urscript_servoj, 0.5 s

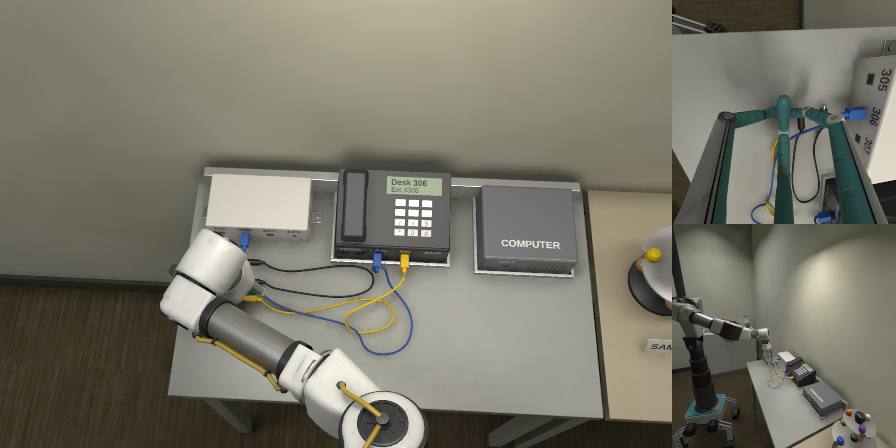R joints 75 29 -102 99 65 -70 96, 588 -56 15, 13 3 -99, 93 -35 11, 27, tips 0 -13 201, 7 4 200, 33 -19 151. Torso joints 420. Base. Camera 267 -347 1248, 38 12 -92, 29 -96 -1
servoj([1.3067, 0.5123, -1.7771, 1.7299, 1.1389, -1.2160, 1.6796])
rq_move(216)
set_thumb([0.000, -0.013, 0.201])
set_index([0.007, 0.004, 0.200])
set_middle([0.033, -0.019, 0.151])
set_torso([0.420])
set_base([0.000, 0.000, 0.0000])

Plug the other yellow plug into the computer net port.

servoj([1.3050, 0.5115, -1.7782, 1.7277, 1.1365, -1.2144, 1.6796])
rq_move(241)
set_thumb([0.000, 0.001, 0.197])
set_index([0.002, -0.003, 0.198])
set_middle([0.033, -0.019, 0.152])
